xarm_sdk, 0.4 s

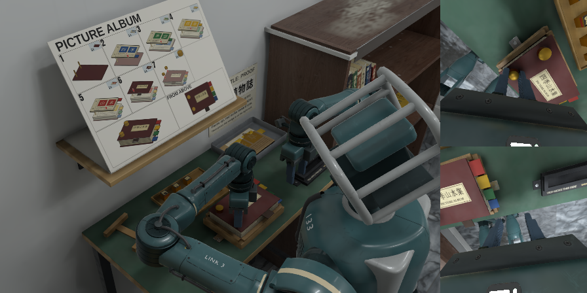R 277 -243 112, -1 0 -100, -17 -99 1, 46. L 345 -37 74, 0 1 -100, 49 -87 -1, 21. Base. Camera -76 708 970, 43 -67 -61, -84 -54 0
right.set_servo_cartesian([277.3, -242.7, 112.0, 179.7, 0.6, -9.9])
right.set_gripper_position(356)
left.set_servo_cartesian([345.1, -36.8, 74.1, -179.6, -0.1, 29.2])
left.set_gripper_position(161)
base.move(0.0, 0.0, 0.0)

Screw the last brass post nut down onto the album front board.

right.set_servo_cartesian([276.9, -242.6, 111.9, 179.7, 0.6, -9.9])
left.set_servo_cartesian([345.0, -36.7, 74.2, -179.6, 0.0, -22.2])
left.set_gripper_position(0)
base.move(0.0, 0.1, 0.0)
